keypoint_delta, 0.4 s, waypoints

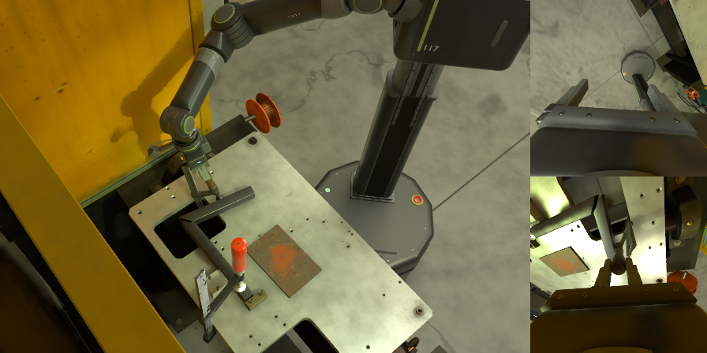R -120 1280 808, 25 97 -6, -40 16 90, 25. L 791 858 751, 0 100 0, -99 0 11, 110. Camera 1421, 3 85 53, 100 -4 0

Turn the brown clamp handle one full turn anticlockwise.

R511499499484504514514495472 L500500500
